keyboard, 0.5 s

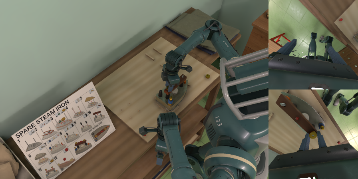R 179 1208 945, -1 100 0, 29 0 -96, 26. L 117 1095 543, 0 100 0, 30 0 95, 110. Base. Camera 1361, 0 79 61, 100 0 0

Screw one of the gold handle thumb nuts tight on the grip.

R> e16 x13
